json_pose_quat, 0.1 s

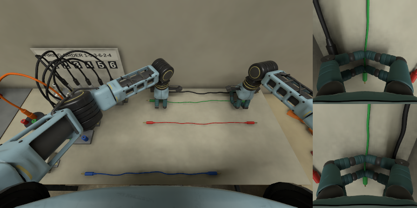R 505 -399 -7, 0 0 -100, 100 -3 0, 0, tips 19 -5 109, 19 7 109, -19 6 109, -19 -5 109. L 508 -23 -7, 0 0 -100, -100 4 0, 0, tips 19 6 109, 19 -7 109, -19 -8 109, -19 8 109. Base. Head 0 57. Camera 124 -2 572, 54 0 -84, 0 -100 0
{"right": {"position": [0.505, -0.399, -0.007], "rotation": [0.001, 0.717, 0.697, -0.002], "gripper": 0.000, "thumb": [0.019, -0.005, 0.109], "index": [0.019, 0.007, 0.109], "middle": [-0.019, 0.006, 0.109], "ring": [-0.019, -0.005, 0.109]}, "left": {"position": [0.508, -0.023, -0.007], "rotation": [0.001, 0.693, -0.721, 0.001], "gripper": 0.000, "thumb": [0.019, 0.006, 0.109], "index": [0.019, -0.007, 0.109], "middle": [-0.019, -0.008, 0.109], "ring": [-0.019, 0.008, 0.109]}, "base": [0.000, 0.000, 0.000], "head": [0.002, 0.993]}

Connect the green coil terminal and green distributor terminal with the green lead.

{"right": {"position": [0.506, -0.399, 0.003], "thumb": [0.019, 0.002, 0.104], "index": [0.019, -0.005, 0.100], "middle": [-0.019, -0.005, 0.101], "ring": [-0.019, 0.006, 0.101]}, "left": {"position": [0.509, -0.024, 0.003], "thumb": [0.019, 0.002, 0.107], "index": [0.019, -0.002, 0.106], "middle": [-0.019, -0.004, 0.106], "ring": [-0.019, 0.004, 0.106]}, "head": [-0.001, 0.993]}
